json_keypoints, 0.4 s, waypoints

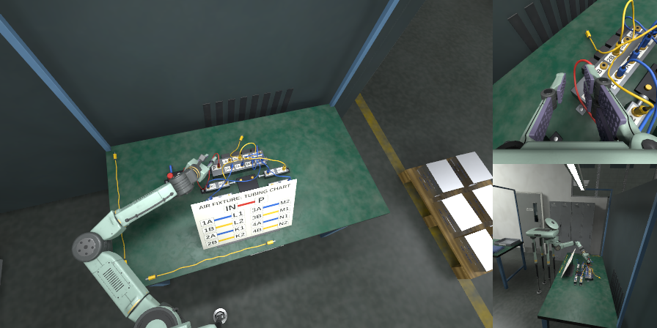R 818 -283 130, 60 -54 -60, -73 -67 -13, 27. Base. Camera 294 -223 1189, 39 -19 -90, -28 -96 8
{"arm": {"points": [746.6, -218.3, 201.1, 835.6, -267.0, 132.8, 801.2, -298.4, 126.5]}, "base": [0.0, 0.0, 0.000]}

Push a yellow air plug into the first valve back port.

{"arm": {"points": [801.1, -198.8, 227.8, 909.6, -251.1, 206.8, 880.9, -280.3, 183.8]}, "base": [0.1, 0.0, 0.000]}
